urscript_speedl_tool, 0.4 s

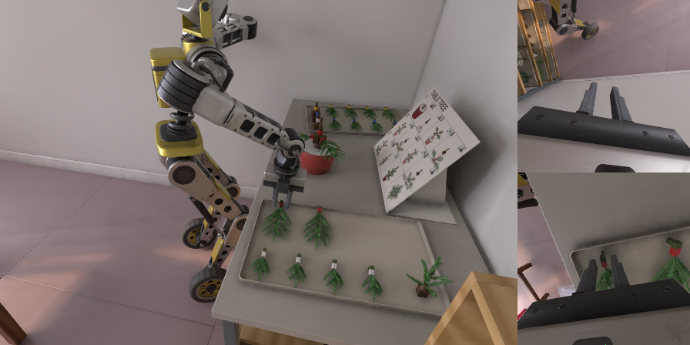R 73 562 674, -4 100 8, 98 6 -19, 25. L -327 362 1585, -9 98 -15, -86 0 50, 25. Base. Camera 1376, 1 56 83, 100 -1 0

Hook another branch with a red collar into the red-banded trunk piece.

speedl(in_tool([0.001, -0.001, -0.012, 0.00, 0.00, 0.00]), a=5) # right
rq_move(255) # right
speedl(in_tool([0.000, 0.000, 0.000, 0.00, 0.00, 0.00]), a=5) # left
rq_move(197) # left
set_base([0.000, 0.000, 0.000])
